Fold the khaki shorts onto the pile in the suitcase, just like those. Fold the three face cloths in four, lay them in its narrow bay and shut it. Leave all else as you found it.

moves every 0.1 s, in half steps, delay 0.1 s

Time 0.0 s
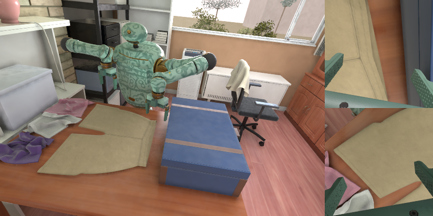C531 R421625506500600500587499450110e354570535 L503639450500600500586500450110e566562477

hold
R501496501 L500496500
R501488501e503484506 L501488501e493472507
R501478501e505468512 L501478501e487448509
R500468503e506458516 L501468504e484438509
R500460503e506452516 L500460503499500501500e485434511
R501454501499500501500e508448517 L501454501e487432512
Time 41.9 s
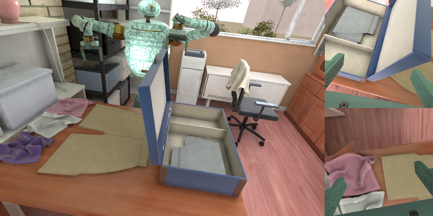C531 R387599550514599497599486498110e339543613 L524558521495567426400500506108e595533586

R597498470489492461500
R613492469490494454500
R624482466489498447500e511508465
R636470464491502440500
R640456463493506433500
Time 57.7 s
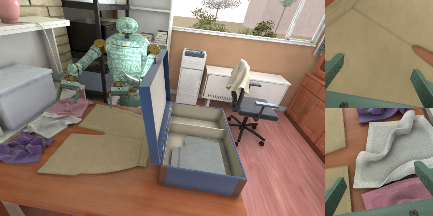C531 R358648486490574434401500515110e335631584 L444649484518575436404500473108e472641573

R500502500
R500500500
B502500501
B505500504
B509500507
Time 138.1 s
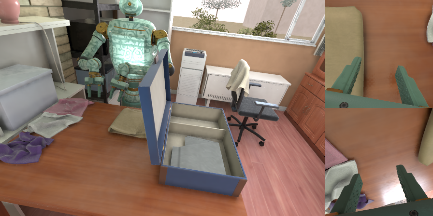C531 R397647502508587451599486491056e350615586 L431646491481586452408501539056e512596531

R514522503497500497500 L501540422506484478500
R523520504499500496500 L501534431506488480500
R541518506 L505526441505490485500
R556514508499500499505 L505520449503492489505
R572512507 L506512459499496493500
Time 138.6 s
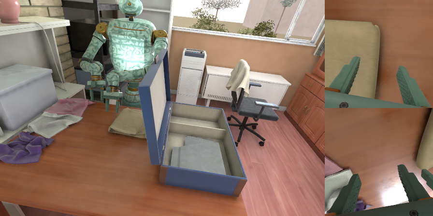C531 R404653503510586449598483491065e355618587 L432655473502591458405515528065e494594529

R583510507 L508504468
R593510509 L510500472499500499500
R597508508500502500504 L508500473500500500505
R597508508 L507500475
R595508508e566500483 L508500476
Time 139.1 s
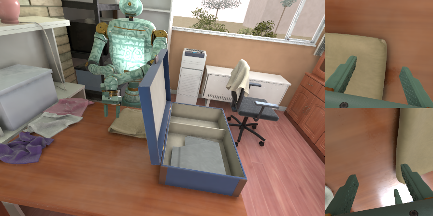C531 R427656505509586449598483490069e373622583 L434656465505591458405518527070e490592529

R589506507 L508500479
R576506506500500500503 L506500480
R558504506 L503498486499500499500
R535502506 L500498492499500499503
R515500502 L500498497
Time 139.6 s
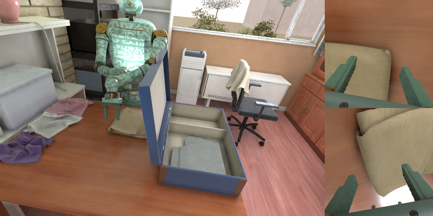C531 R445658507509586449598483490072e385621581 L436657460505591458405518527070e487591529

hold
hold
hold
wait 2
R499504501 L500504500
R499512501 L500512500
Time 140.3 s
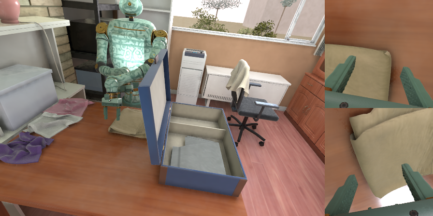C531 R447658507510586449598483490072e387621581 L436657459506591458405518527073e487591529

R499524501 L501524501
R499532501 L499532501
R499542501 L501542501
R497546503 L500546500
R497544503e493500501 L499544501
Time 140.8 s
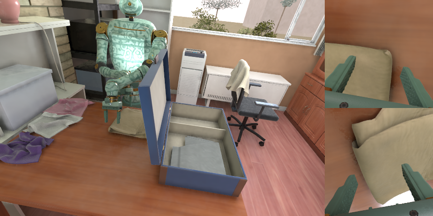C531 R447666507509586449598483490072e386622582 L436665459506591458405518527073e482594532

R497538503 L499538501
R497526500 L501526501
R500516500 L501514501
R501508501 L500506500
hold
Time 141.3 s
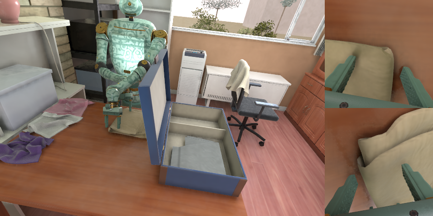C531 R447674508509586449598483490072e386622582 L436673460506591458405518527073e475595535

hold
hold
hold
R500502500 L500500500
R500504497 L500504497
R500504497 L500504497
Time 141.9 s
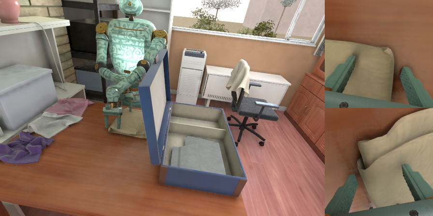C531 R447675508510586449598483490072e386622582 L436673459506591458405518527073e473595535

R500504497 L500504497
R501504499 L500504497
R501502499 L500504497
R500504497 L501504499
hold
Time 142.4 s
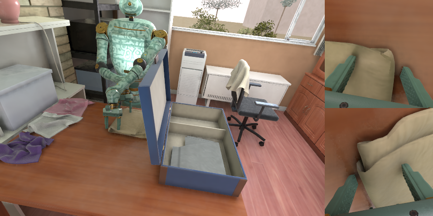C531 R447676507510585449598483490072e387621582 L436674459505591458405518527073e467594538

R502506496 L503504500500500500500
hold
hold
hold
hold
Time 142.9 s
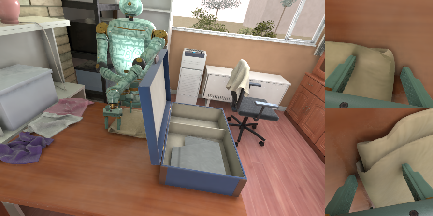C531 R447676507508586449598484490072e387621582 L436674459505591458405518527073e467594537

R501506499 Le509504497 B501500500
R503506500 L503504503 B502500499
R506506503 L505504506 B503500499
R506506503500498497500 L507506507 B504500499
R507506504 L508506509 B505499499
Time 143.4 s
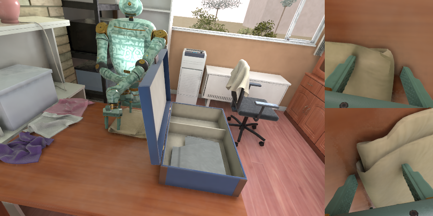C531 R447676507508586449598485490072e387621581 L436674459504591458406517528073e472595535

R507506504 L510504507 B505499498
R507506507 L511504509 B505499498
R507506507 L510504510 B505500498
R507506507499496499500 L510506510500496500500 B506500498
R507506507 L510506510 B506500498
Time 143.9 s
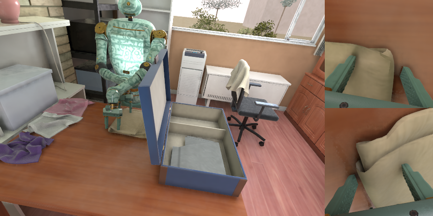C531 R447676507508586449598484490072e386622580 L436674458504591458405517528073e481598529

R507506507 L510504510 B505499499
R505506506 L510504510 B505499499
R505506506 L510504510 B505499498
R505506506 L508504509500498497500 B505500498
R504506504 L507504507 B504500499
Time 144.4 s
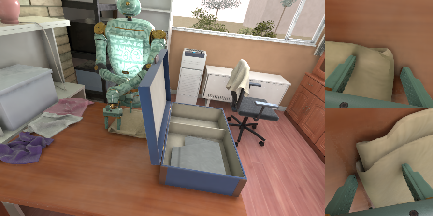C531 R447676507508586449598484490072e386623580 L436674458504591458405517527073e485599526

R503506503 L505504506 B503500499
R503506500 L506504503 B502499499
R503506500 L504504502 B502500499
hold
R500506497500498497500
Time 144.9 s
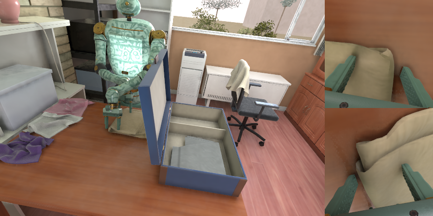C531 R447676507508586449598484489072e385624579 L436674458505591458405518527073e486599525

hold
hold
R501500499500500500495 L501502499500500500494
R506502497 L504502496
R507502496500500497495 L509502495500500497491
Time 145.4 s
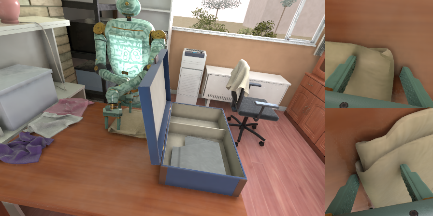C531 R447676506508586450598485489067e386624579 L436674458504591459406517528067e487599525

R507502499499500496500 L510500496
R507502499499500496495 L507500499499500496495
R509502497499498496500 L506502497499500496500
R509502497497498494494 L506504497499500496495
R507502499499500493500 L509504495499500496500
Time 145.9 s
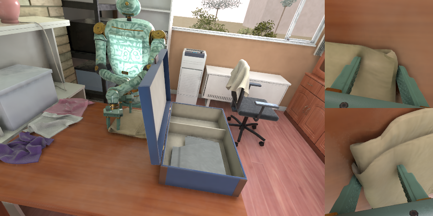C531 R449676506511585449598481490052e386624579 L437674458507591458406520528053e486599525

R507502499500500494495 L509504497497500494494
R509504497500500494500 L510504496499498493500
R509502497499500493495 L509504497499500493495
R509502497497500491500 L510504496499500493500
R509502497497498491495 L510504496497500491495
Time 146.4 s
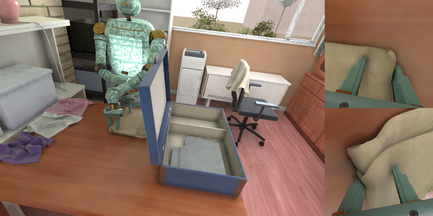C531 R450676506515584448597477489042e386624580 L438674457511590457407525528042e485599525

R509502497497498491500 L513504496497498491500
R507502499497500491494 L510504496499500490494
R509504497498500489500 L513504496498500489500
R507502499498500489495 L510504496496500487495
R510504499498500489500 L510504496498500489500
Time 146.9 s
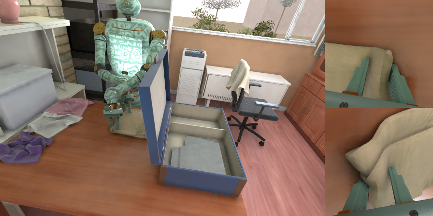C531 R452676506521582447595469490027e384625580 L440674457518588456409532527028e482599525

R509502497499500490495 L510502496499500490495
R509502497 L510502496
R507500499500498497494 L509502497497498497494
R507500499 L509500497
R507500499500500500493 L506500497500500500494
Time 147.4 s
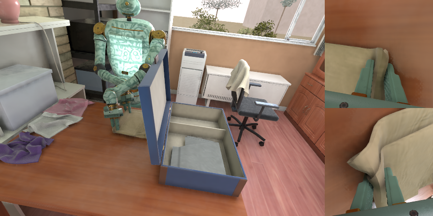C531 R453676506526580446593464491018e383625581 L442674456523586455411537526018e480599526

R507500499 L507500496
R506502500500500500493 L506502497500500500495
R506502500 L506500497
R506502500500500500493 L504502499500500500494
R506502500501500501493 L503502497500500500494
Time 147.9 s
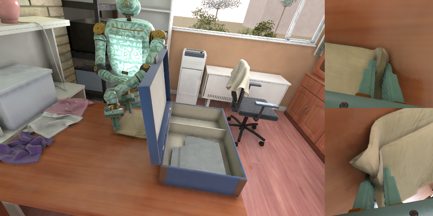C531 R455675505526580445593464491013e385625581 L443674456523586455411538526010e481599525

R504504502503500500494 L503502497500500500495
R501504501501500499494 L501502499499500501495
R501504501500498500494 L501504499500500503495
hold
R503506500501500501500
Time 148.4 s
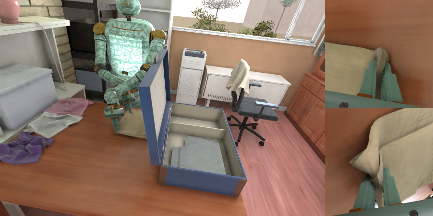C531 R455675505526580445593464491013e385625580 L443674456523586455411538526009e481599525

hold
R501504501
hold
R500506500
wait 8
R500502503 L500500500
R497496506 L499494501
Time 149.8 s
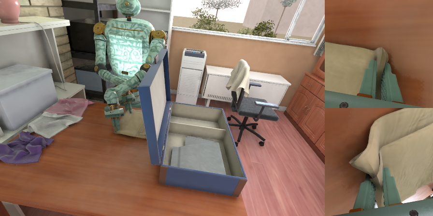C531 R455675505526580445593464491013e385625580 L443674456523586455411538526009e482599525

R493486507 L493484504
R488474511 L488474508
R488468514 L485468511
R487470512 L485468511
R491476508 L490474507
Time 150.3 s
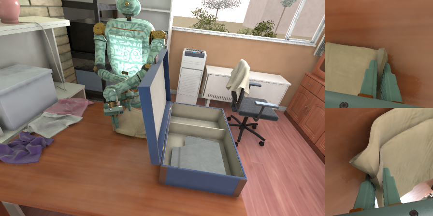C531 R453670507525580446593464491012e382626582 L441668458523586455411537526008e485597524

R496484507 L493482504
R498492504
hold
hold
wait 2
R500494503 L497492500
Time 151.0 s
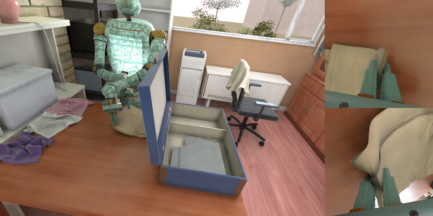C531 R452668507525580446593464490012e381626583 L440666458523586455411537526008e485597523

R500484503e496484498 L497482500e496490507
R501472501e497468500 L497468500e492478512
R501460501e500456500 L497456500e490466515
R500452503e500454503 L497450500497500500500e492460512
R500446503e500454503 L499444499e497458511
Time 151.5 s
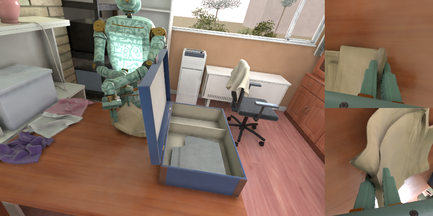C531 R452659507525580446593464491012e381618582 L440657458523586455411538526008e484591526

R500450503e500456503 L499446499e497460511
R501454501e501456501 L499452499e494460511
R501460501e500456503 L499460499e491460511
R501460501e500456503 L497460500e493460510
R500460503e500456503 L499458499e493460510
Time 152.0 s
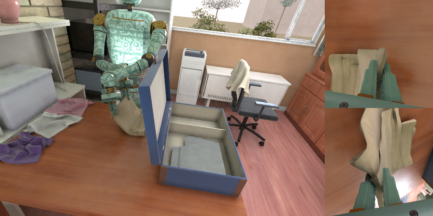C531 R452647507525580446593464490012e382606583 L440645458523586455411538526008e482580528

R500458503e500456503 L497456500e493460510
R501460504e501456504 L497458500e493458510
R503458503e501456504 L499458499e491458508
R501458501e500456503 L499458499e493458510
R501458501e500456503 L499458499e494458508
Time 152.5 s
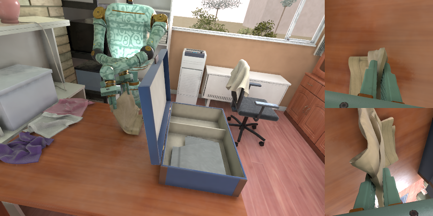C531 R452637507525580446593464490012e382594583 L440635458523586455411538526008e480569531

R501458504e500456503 L499456499e494458508
R501458504e500456503 L497456500e493458507
R501458504e500456503 L497456500e491458508
R501458501e500456503 L499456499e491458508
R501462501e501456501 L499462499e490460510
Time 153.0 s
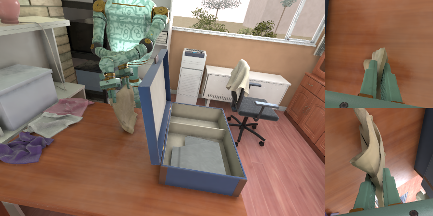C531 R452626507525580446593464490012e382583584 L440624458523586455411538526008e478558533

R503472503e500460503 L499472499e485462511
R501486504e500476503 L499484499e488480508
Re500494503
hold
hold
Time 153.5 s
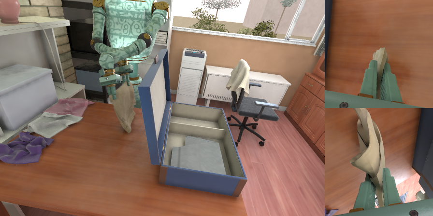C531 R451623507525580446593464490012e382577584 L440621459523586455411538526008e476553534

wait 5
L499496499
hold
R501496504 L497496500
R494494508501498501500 L493492504500500503500
R485490514501496504500 L488488511500498506500
R471484524501492510500 L479482522501494513500
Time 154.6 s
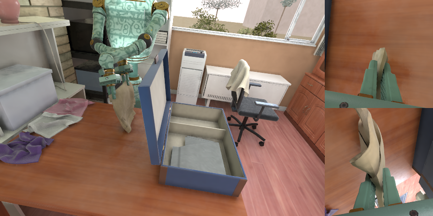C531 R450622508525581447594466491012e381578584 L439620460522587456410536526008e477554534

R458478534504490516500 L471478530502490517500
R448474541504490519500 L466472537504488519500
R443474542505488520500 L462470541504488519500
R442474543503488521500 L462470541502488520500
R442474543503488521500e454498512 L460470540502488523500
